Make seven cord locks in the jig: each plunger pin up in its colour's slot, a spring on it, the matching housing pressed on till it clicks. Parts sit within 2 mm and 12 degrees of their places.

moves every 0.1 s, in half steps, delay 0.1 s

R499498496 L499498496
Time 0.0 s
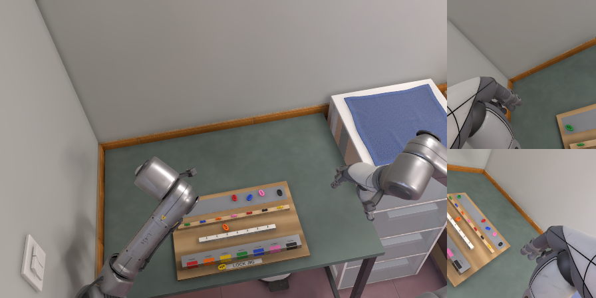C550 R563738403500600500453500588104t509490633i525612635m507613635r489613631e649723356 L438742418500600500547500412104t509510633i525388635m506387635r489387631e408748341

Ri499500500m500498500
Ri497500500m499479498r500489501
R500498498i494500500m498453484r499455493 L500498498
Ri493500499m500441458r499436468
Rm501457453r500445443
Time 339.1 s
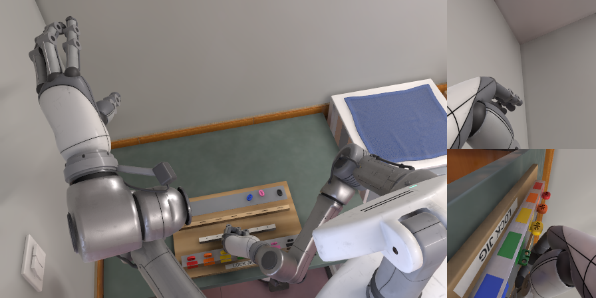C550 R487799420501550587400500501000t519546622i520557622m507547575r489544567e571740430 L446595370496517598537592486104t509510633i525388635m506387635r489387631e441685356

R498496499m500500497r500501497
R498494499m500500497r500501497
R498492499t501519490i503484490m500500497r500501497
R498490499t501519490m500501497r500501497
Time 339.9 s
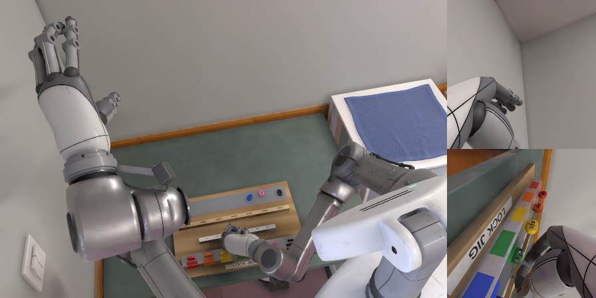C550 R487797420500550587400500500000t519546622i521557623m507548568r489546561e571739431 L446595370496517598537592486104t509510633i525388635m506387635r489387631e441685356

R503470493t501518491e494486510
R506474474504494500500t501518491i502484490
R511484453508486501500t501518491
R514494434513480501500t500518491
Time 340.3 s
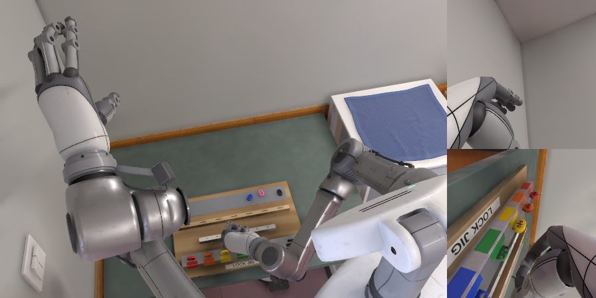C550 R488792415496548588400500496000t519546622i520557623m507549568r489546560e571738432 L446595370496517598537592486104t509510633i525388635m506387635r489387631e441685356

R514498430514480502500t501518491e486514486
R512498444511484500500t501518491
R507498466506490500500t501518491
R503500486t500518490
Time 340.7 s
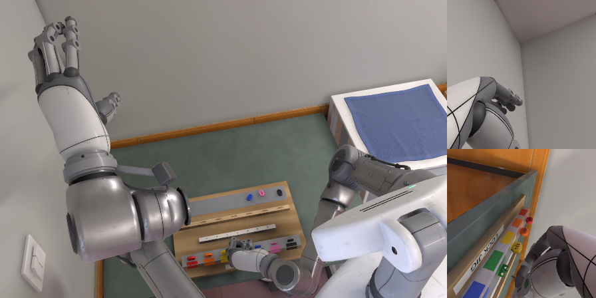C550 R489791404486541590401500484000t519547622i520557623m507549568r489546560e569740429 L446595370496517598537592486104t509510633i525388635m506387635r489387631e441685356

Rt500518490
Rt500518490
Rt500518490
Rt500518490
R501500498503500499500t500518490
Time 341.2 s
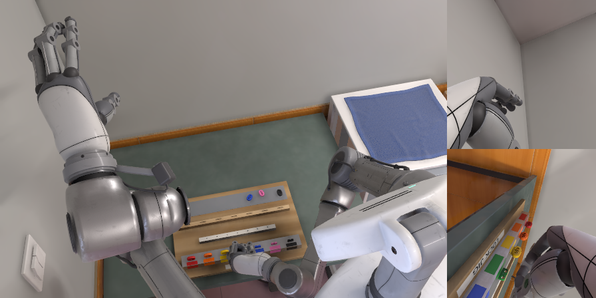C550 R490792404485541590401500484000t519547622i520557623m507549568r489546560e569741429 L446595370496517598537592486104t509510633i525388635m506387635r489387631e441685356

R501502498506500500500t500518490
R503504497513500501500t500518490
R504504495517500500500t500518490
R504504495515500500500t500518490
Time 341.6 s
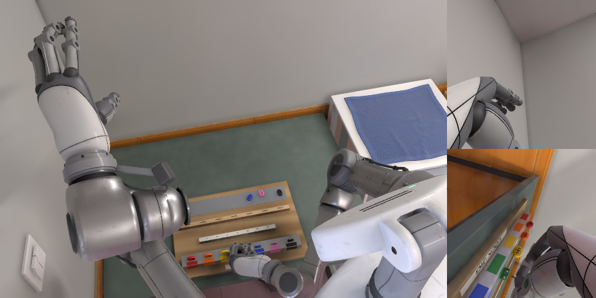C550 R490792403485533593401501484000t519547622i520557623m507549568r489546560e567742427 L446595370496517598537592486104t509510633i525388635m506387635r489387631e441685356

R502502496509500499500t500518490
R502502496504500500500t499518490
R501504498t499518490
R501504498t499518490
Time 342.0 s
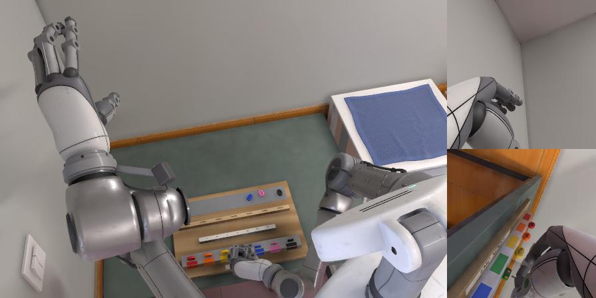C550 R490793403485529594401502484000t519547622i520557623m507549568r489546560e566744426 L446595370496517598537592486104t509510633i525388635m506387635r489387631e441685356

R501504498t499518490
R503504499t499518490
Rt499518490
R501502498t499518490
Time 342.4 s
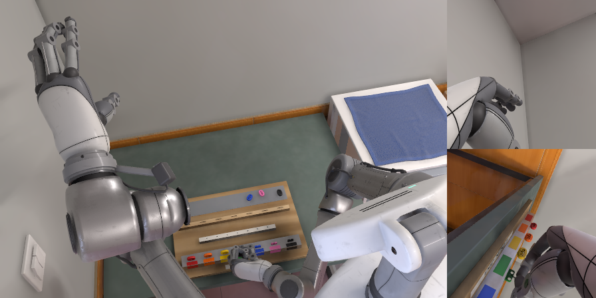C550 R490794403485529594401502484000t519547622i520557623m507549568r489546560e567744425 L446595370496517598537592486104t509510633i525388635m506387635r489387631e441685356

Rt499518490
Rt499518490
Rt499518490
Rt499518490
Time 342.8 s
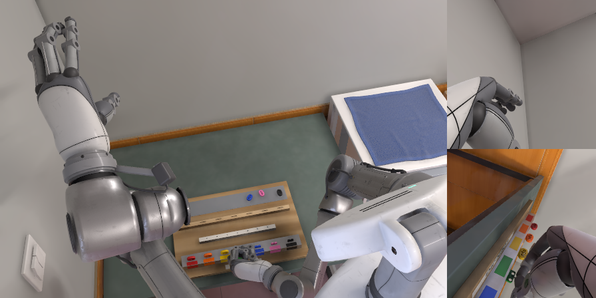C550 R490794403485529594401502484000t519547622i520557623m507549568r489546560e567744425 L446595370496517598537592486104t509510633i525388635m506387635r489387631e441685356

Rt498518490
Rt499514493i502487492
Rt499505498i500495498
Rt500499500i500501500
hold
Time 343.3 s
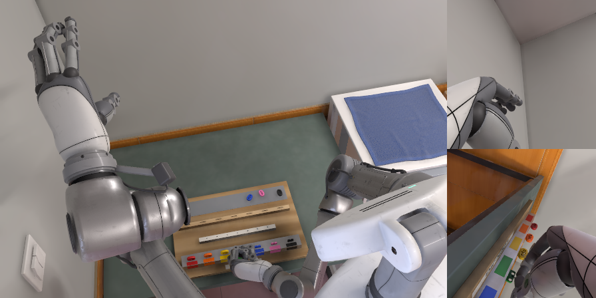C550 R490794403485529594401502484000t519546623i520557623m507549568r489546560e567744425 L446595370496517598537592486104t509510633i525388635m506387635r489387631e441685356

Rt500499500i500502500
Rt500498500i500502500
Rt499494500i499505500m500499505r500498505
Rt499494500m500499506
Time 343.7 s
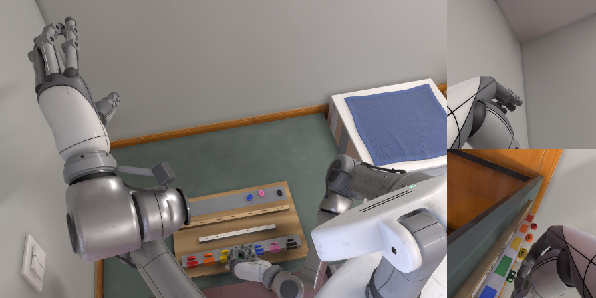C550 R490794403485529594401502484000t519544622i520560623m507548569r489546561e567744425 L446595370496517598537592486104t509510633i525388635m506387635r489387631e441685356

Rt499495500i499503501m500500506r500500507
Rm500500507r500499506
Rm500500503r500499506
R501496498m500500502
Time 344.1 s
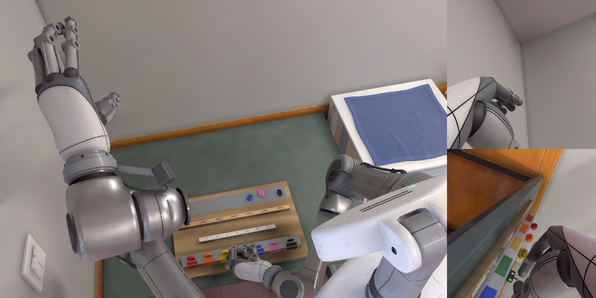C550 R490794403485529594401502484000t518539622i519563624m507547577r489544570e567744425 L446595370496517598537592486104t509510633i525388635m506387635r489387631e441685356

R502492496t500498500i500501500m499500502
R500486496497500501500t499495500i499505500m499499503
R496482500494502500500t499492500i499508500m500500502
R476484516482510497500t499491500i499509500m500500502e490482513
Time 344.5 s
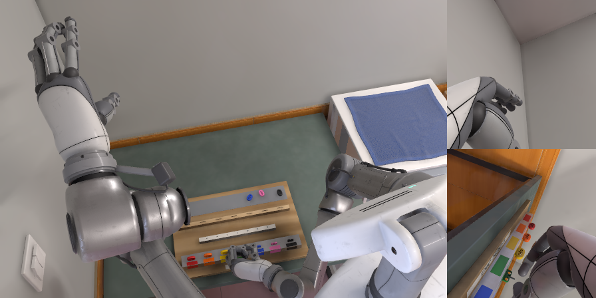C550 R490792403486531594401502484007t517535622i518567624m507547579r489544571e567743426 L446595370496517598537592486104t509510633i525388635m506387635r489387631e441685356

R454486533469516496500e485476515
R431488552452524496500e485470520
R417490565441528497500e486468523
R411488574435530501500e485466522
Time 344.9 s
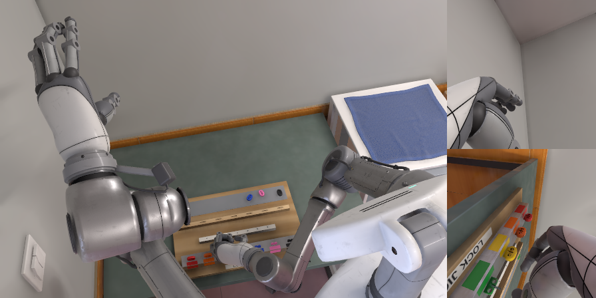C550 R477791413501559581400503500016t516528622i518573624m507547580r489544571e563738429 L446595370496517598537592486104t509510633i525388635m506387635r489387631e441685356

R410488578433532505500e484468517
R412486578433534511500e482472512
R414488577433534516500e480478507
R416490578435532521500e477484504
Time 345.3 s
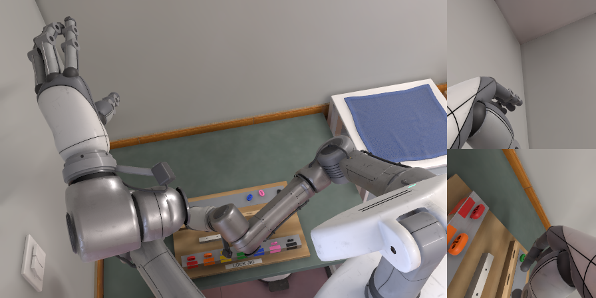C550 R459791427513590542403503523016t516528622i518573624m507547580r489544571e559732432 L446595370496517598537592486104t509510633i525388635m506387635r489387631e441685356

R419492577440532525500e473490498
R432502567449528524500
R448510552461522521500
R473522530479514513500
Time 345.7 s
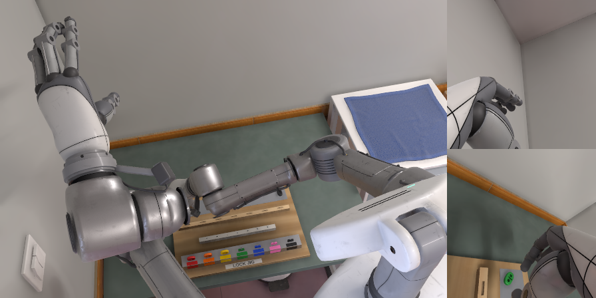C550 R444792440503600503409501542016t516528622i518573624m507547580r489544571e554731431 L446595370496517598537592486104t509510633i525388635m506387635r489387631e441685356

R491528511493506508500
R499526502
R502516501
hold
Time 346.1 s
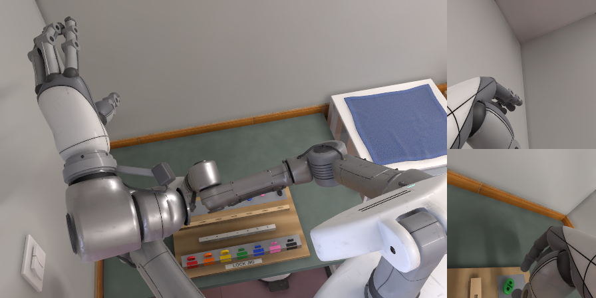C550 R442797441500600500410500544016t516528622i518573624m507547580r489544571e553734429 L446595370496517598537592486104t509510633i525388635m506387635r489387631e441685356

hold
hold
R502502496
R500506496500502500500
R500514494
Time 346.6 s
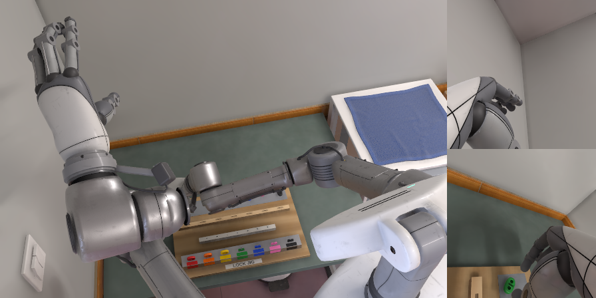C550 R442798441500600500410500545016t516528622i518573624m507547580r489544571e553734428 L446595370496517598537592486104t509510633i525388635m506387635r489387631e441685356

R499518493500504500500
R500514494
R502510496
R502508496
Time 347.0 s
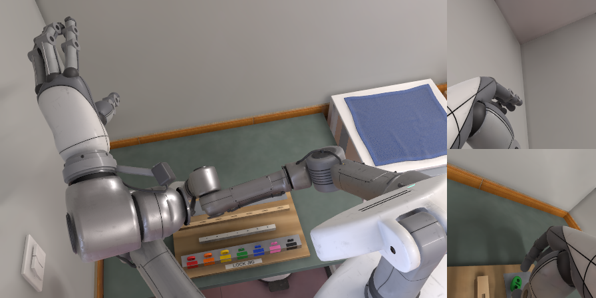C550 R441801440500600500411500546016t516528622i518573624m507547580r489544571e552736426 L446595370496517598537592486104t509510633i525388635m506387635r489387631e441685356

R502508496
R501506498
R501504498
R501502498
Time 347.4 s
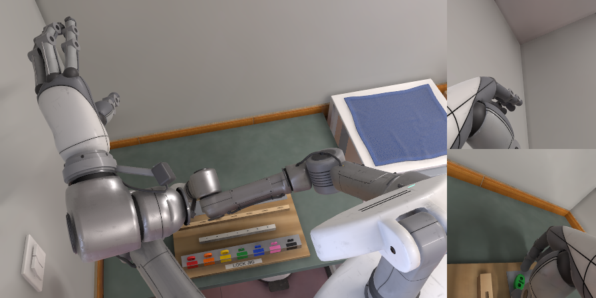C550 R441803440500600500411500546016t516528622i518573624m507547580r489544571e552737425 L446595370496517598537592486104t509510633i525388635m506387635r489387631e441685356

Rt501502500i500498500
R503500499t501506500i500494500
hold
Rt501505500i501494500
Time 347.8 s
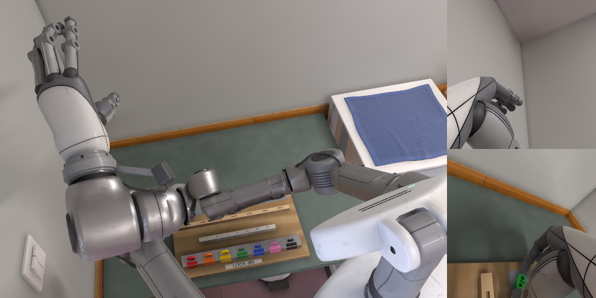C550 R441804440500600500411500546011t517531622i518570624m507547580r489544571e552737425 L446595370496517598537592486104t509510633i525388635m506387635r489387631e441685356

Rt501505500i501494500
Rt500503499i500497498m500500499
Rt500505498i500495497m500500497r500500497
Rm500500496
Rt501507498i501494498r500500497
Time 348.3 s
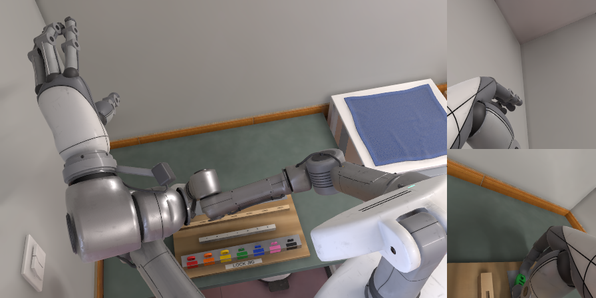C550 R442803440500600500411500546008t517534622i518567623m507547578r489544569e552737425 L446595370496517598537592486104t509510633i525388635m506387635r489387631e441685356

R501496498m500500497r500500497
Rm500500497r500500497
R501494498
R503492499t501506498m500500497r500501497
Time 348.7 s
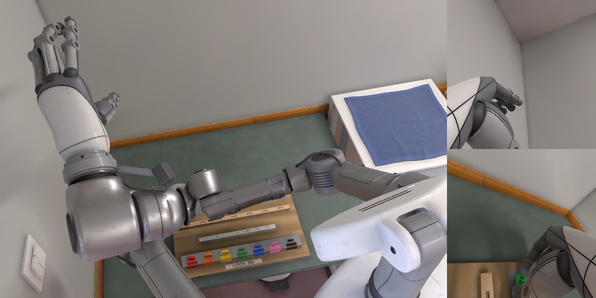C550 R441803440500600500411500546007t517534622i518567624m507547574r489544566e552737425 L446595370496517598537592486104t509510633i525388635m506387635r489387631e441685356

R503490499
R501486498m500500497r500501498
R501478498m500501497r500501498
R503472497500494500500
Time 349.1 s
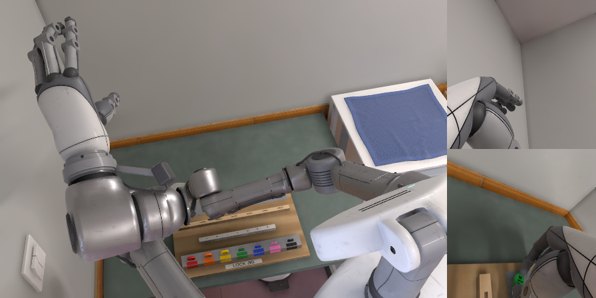C550 R441801440500600500411500546007t517534622i518567624m507547571r489545563e552736426 L446595370496517598537592486104t509510633i525388635m506387635r489387631e441685356

R507476494500478500500e505472524
R511484489500458500500e511460532
R517492485500436500500e509444541
R520496482500418500500e500426543
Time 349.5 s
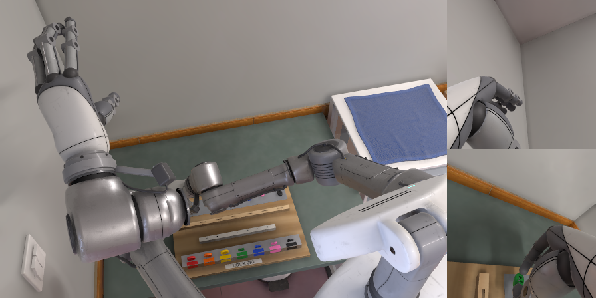C550 R443797439500600500404500526008t517534622i518567624m507548569r489545562e555729433 L446595370496517598537592486104t509510633i525388635m506387635r489387631e441685356

R522496483500412500500e482418538
R522496483498414499500e468428521
R522496483498416499500
R520494478498412499500
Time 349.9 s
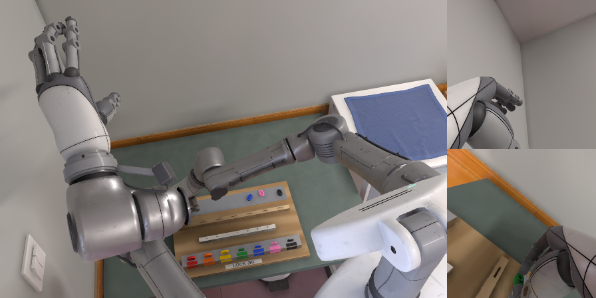C550 R447798436500600501406501466008t517534622i518567624m507548569r489545562e551715438 L446595370496517598537592486104t509510633i525388635m506387635r489387631e441685356

R521494476498408499500
R521494474496408498500
R521496474496412498500
R521496476498418499500
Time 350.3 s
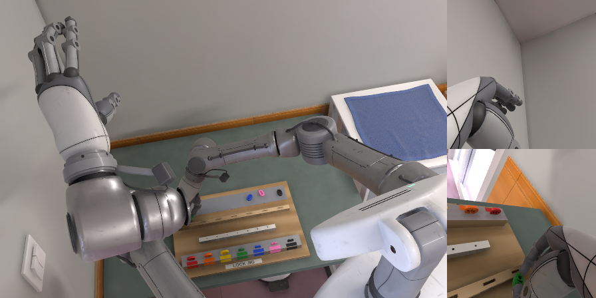C550 R451797432499600500445500416007t517534622i518567624m507548569r489545562e540716432 L446595370496517598537592486104t509510633i525388635m506387635r489387631e441685356

R516496483501438498500
R511496489499464497500
R507498492499482497500
Rt500505499i500496499
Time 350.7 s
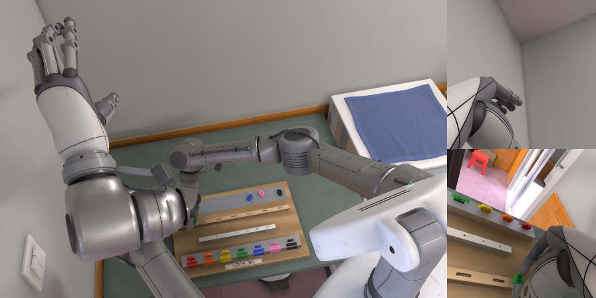C550 R454797429499600499480499402007t517534622i518567624m507548569r489545562e531716426 L446595370496517598537592486104t509510633i525388635m506387635r489387631e441685356

Rt500504499i500497499m500500502r500500501
Rm500499503r500500502
Rr500499503
hold
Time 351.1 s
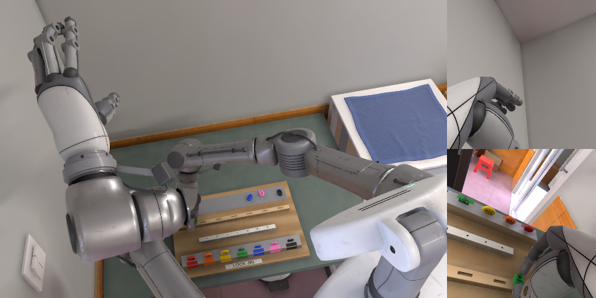C550 R454797429500600500482500402007t517535622i518567624m507548572r489545563e530716425 L446595370496517598537592486104t509510633i525388635m506387635r489387631e441685356

hold
hold
R505496498
hold
hold
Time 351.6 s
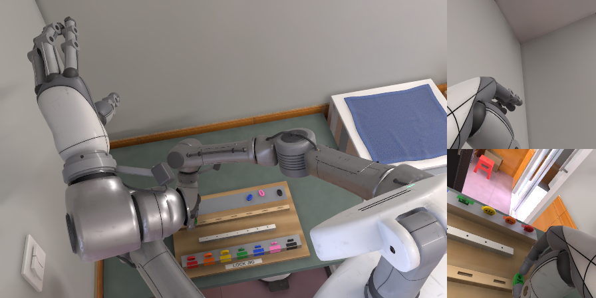C550 R454797429500600500482500402007t517535622i518567624m507547572r489544565e531716426 L446595370496517598537592486104t509510633i525388635m506387635r489387631e441685356

hold
R502502496
R500504496
R499506497
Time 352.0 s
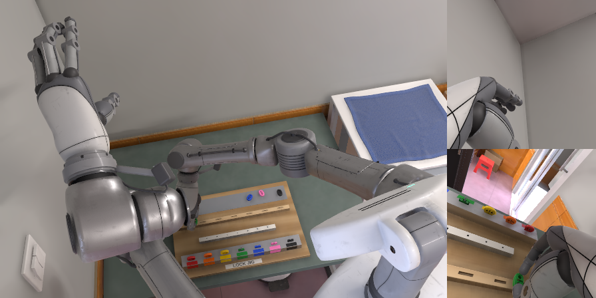C550 R454798429500600499482500402007t517535622i518567624m507547572r489544565e530716425 L446595370496517598537592486104t509510633i525388635m506387635r489387631e441685356

R501504498502500501500
R503504497
R505502498
R505500498
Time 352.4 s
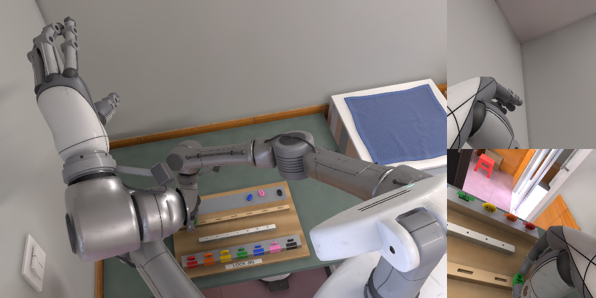C550 R454799429500600500482500402007t517535622i518567624m507547572r489544565e529717424 L446595370496517598537592486104t509510633i525388635m506387635r489387631e441685356

R503500497t500503499i500497499m500500501
Rt500501500i500499500
Rt500499500i500501500m500500499
Rm500500499
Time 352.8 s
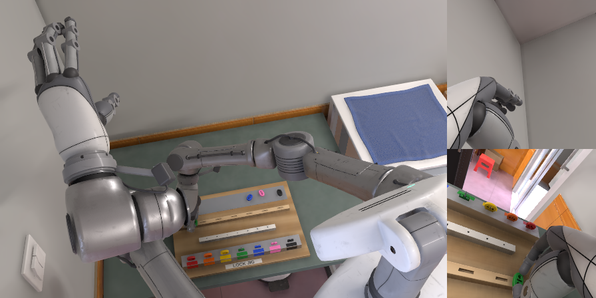C550 R454800429500600500482500402007t517535623i518567624m507547573r489544565e529717424 L446595370496517598537592486104t509510633i525388635m506387635r489387631e441685356

Rt500498500i500502500
Ri500502500
Rt499497500i499504500
Rt499494500i499506500m500500503r500500502
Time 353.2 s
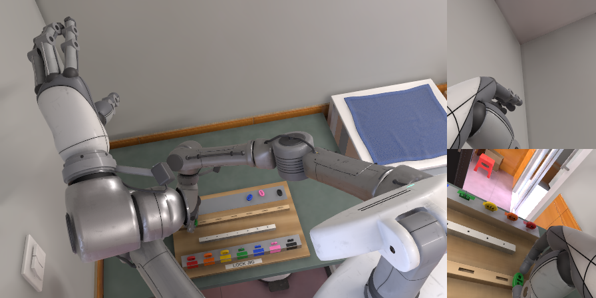C550 R453800429500600500482500402011t517532623i518571624m507547572r489544565e529717424 L446595370496517598537592486104t509510633i525388635m506387635r489387631e441685356

Rm500500505r500499504
Ri500502500m500500506r500499505
Rm500500505
Rr500500503
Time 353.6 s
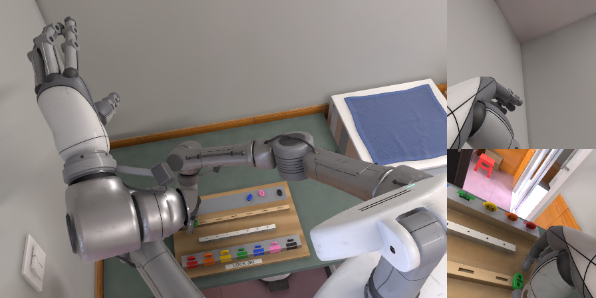C550 R454800429500600500482500402018t516527623i517574624m507547578r489543570e529717424 L446595370496517598537592486104t509510633i525388635m506387635r489387631e441685356

R503496497m500500502
R503492497
R503488497
R503482497500504500500e499488508
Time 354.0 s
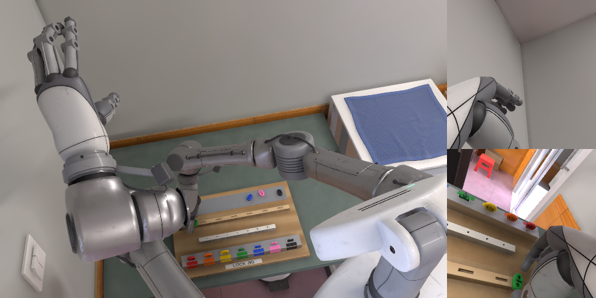C550 R453799429500600500482500402018t516527623i518574624m507547580r489544571e530717424 L446595370496517598537592486104t509510633i525388635m506387635r489387631e441685356

R503478499499512497500
R503482499498534495500
R503490497496558490500
R506496502491580485500
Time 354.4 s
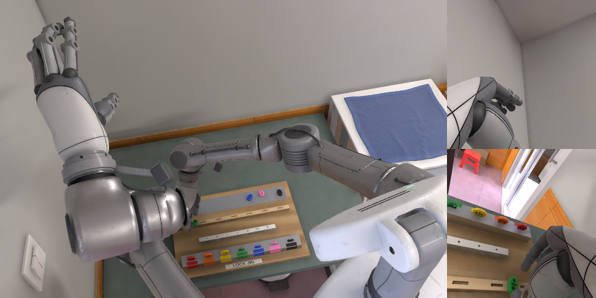C550 R454796428506600497453500412018t516527623i518574624m507547580r489544571e536715430 L446595370496517598537592486104t509510633i525388635m506387635r489387631e441685356

R503498503487594484500e565500537
R505500504484600487500
R506498502482602491500
R506498502483594493500
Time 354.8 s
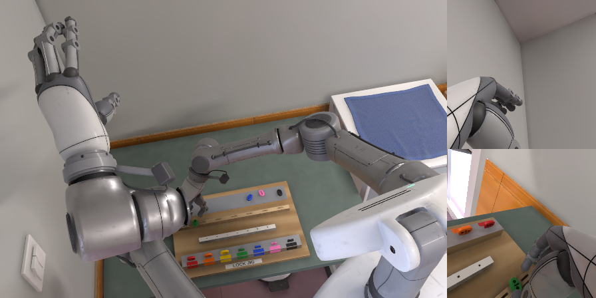C550 R454796429509598483410501456018t516527623i518574624m507547580r489544571e552714439 L446595370496517598537592486104t509510633i525388635m506387635r489387631e441685356

R506500500484586498500
R507502499483580499500e561524510
R507500494481580503500e578586484
R506500496483584506500e581624460
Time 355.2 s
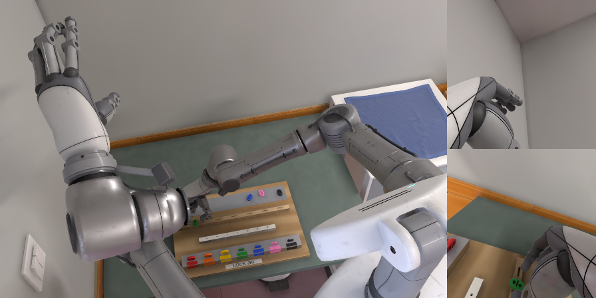C550 R455796428494594467402501521018t516527623i518574624m507547580r489544571e565720441 L446595370496517598537592486104t509510633i525388635m506387635r489387631e441685356

R510502497484592508500
R510502497484598513500
R510502497484602517500
R510502496488604519500
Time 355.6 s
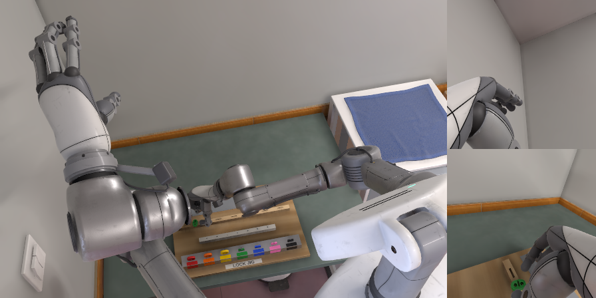C550 R455796429467589469432500573018t516527623i518574624m507547580r489544571e578749424 L446595370496517598537592486104t509510633i525388635m506387635r489387631e441685356

R509502493491602518500e485616351
R507506492494596519500e465588358
R505514493498574514500e462558392
R505520493501548509500e471528439
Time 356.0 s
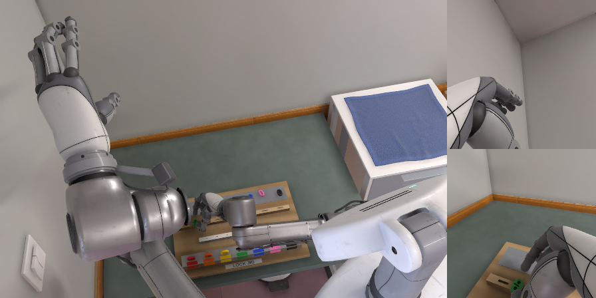C550 R456797428443582493489501599018t516527623i518574624m507547580r489544571e575768397 L446595370496517598537592486104t509510633i525388635m506387635r489387631e441685356

R503518497502526505500e482510475
R503514499
R503508499
hold
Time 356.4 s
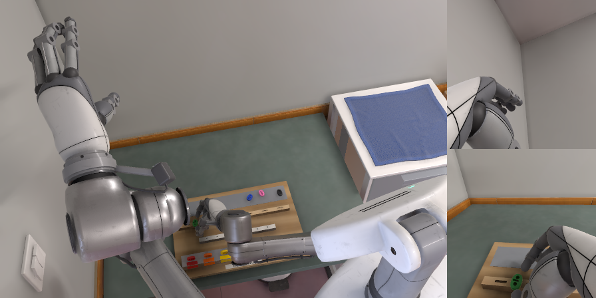C550 R456800429441581500500500600018t516527623i518574624m507547580r489544571e573769394 L446595370496517598537592486104t509510633i525388635m506387635r489387631e441685356

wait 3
R500498500
hold
R500498500
hold
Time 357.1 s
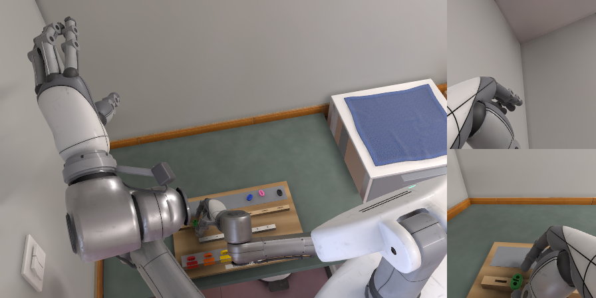C550 R456800429441581500500500600018t516527623i518574624m507547580r489544571e573769394 L446595370496517598537592486104t509510633i525388635m506387635r489387631e441685356

hold
R501500498500502500500
R501500498500506500500
R499502497500512500500e484498496
R498504495500514500500e478496500
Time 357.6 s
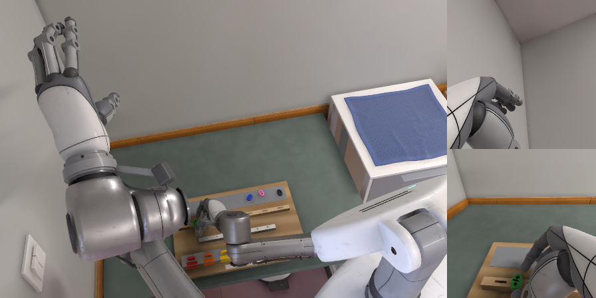C550 R455800429441581503505500600018t516527623i518574624m507547580r489544571e571769393 L446595370496517598537592486104t509510633i525388635m506387635r489387631e441685356

R497502497500512500500e481494505
R497500497500508500500e485492509
R498502499
R498504499
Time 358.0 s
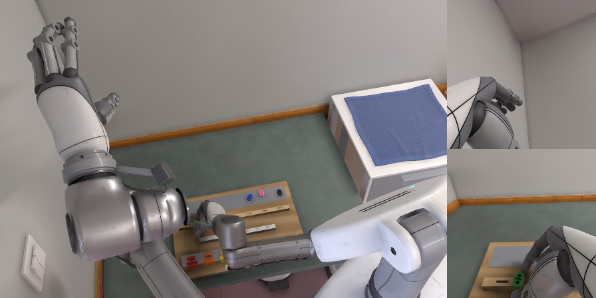C550 R455801429442581507511500599018t516527623i518574624m507547580r489544571e569768394 L446595370496517598537592486104t509510633i525388635m506387635r489387631e441685356

R498504499
R498502499t500502500i500498500
Rt501506500i500495500
R501500498
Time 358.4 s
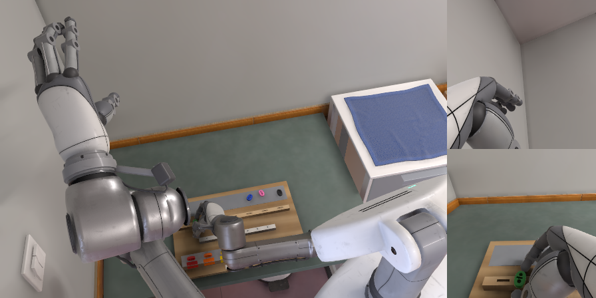C550 R454802429442581507511500599015t516529623i518572624m507547580r489544571e568768394 L446595370496517598537592486104t509510633i525388635m506387635r489387631e441685356

Rt501506500i501495500
Rt501506500i501494500
Rt500503499i500497499
Rt500505498i500495497m500500497r500500497
